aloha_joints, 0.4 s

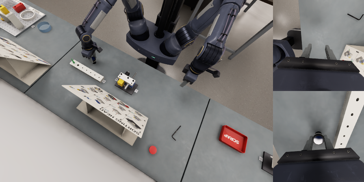R joints -29 44 -55 96 20 50 53, 482 -289 891, 0 0 -100, 99 16 0, 36. L joints -28 8 -37 97 -16 73 86, 403 319 1057, 0 0 -100, 100 0 0, 48. Torso joints 495. Base. Camera 838 204 1648, -37 -13 -92, -50 86 9
[-0.496, 0.138, -0.651, 1.701, -0.274, 1.282, 1.494, 0.44, -0.503, 0.768, -0.960, 1.681, 0.356, 0.877, 0.923, 0.33, 0.495, 0.000, 0.000, 0.000]

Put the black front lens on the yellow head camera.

[-0.527, 0.220, -0.587, 1.691, -0.240, 1.254, 1.441, 0.43, -0.501, 0.770, -0.959, 1.681, 0.357, 0.877, 0.922, 0.00, 0.495, 0.000, 0.000, 0.000]
